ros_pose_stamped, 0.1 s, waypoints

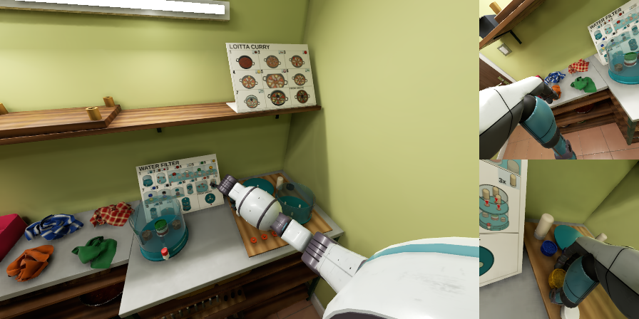R 729 -439 30, 0 0 -100, 42 -91 0, 44, tips 22 24 153, 34 88 155, 9 89 154. L 550 372 286, 0 0 -100, -100 0 0, 119, tips 21 13 152, 30 -130 154, 6 -130 154. Base. Head -33 31. Camera 118 -49 762, 72 -47 -52, -55 -84 0
right_pose: {position: {x: 0.7292, y: -0.4393, z: 0.0300}, orientation: {x: -0.976, y: -0.218, z: 0.000, w: 0.001}}
right_gripper: {position: 0.0438}
right_thumb: {thumb_x: 0.0216, thumb_y: 0.0240, thumb_z: 0.1531}
right_index: {index_x: 0.0338, index_y: 0.0876, index_z: 0.1547}
right_middle: {middle_x: 0.0090, middle_y: 0.0888, middle_z: 0.1543}
left_pose: {position: {x: 0.5501, y: 0.3716, z: 0.2862}, orientation: {x: 0.707, y: -0.707, z: 0.000, w: 0.001}}
left_gripper: {position: 0.1190}
left_thumb: {thumb_x: 0.0214, thumb_y: 0.0135, thumb_z: 0.1519}
left_index: {index_x: 0.0299, index_y: -0.1296, index_z: 0.1536}
left_middle: {middle_x: 0.0057, middle_y: -0.1301, middle_z: 0.1545}
base: {forward: 0.0000, left: 0.0000, turn_left: 0.000}
head: {pan: -0.578, tilt: 0.542}

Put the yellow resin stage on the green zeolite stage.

right_pose: {position: {x: 0.7293, y: -0.4322, z: 0.0583}, orientation: {x: -0.976, y: -0.218, z: -0.001, w: -0.001}}
right_gripper: {position: 0.0288}
right_thumb: {thumb_x: 0.0225, thumb_y: 0.0360, thumb_z: 0.1521}
right_index: {index_x: 0.0328, index_y: 0.0826, index_z: 0.1537}
right_middle: {middle_x: 0.0090, middle_y: 0.0826, middle_z: 0.1531}
left_pose: {position: {x: 0.5506, y: 0.3714, z: 0.2865}, orientation: {x: 0.707, y: -0.707, z: 0.000, w: 0.000}}
base: {forward: -0.0001, left: -0.0004, turn_left: 0.000}
head: {pan: -0.573, tilt: 0.543}
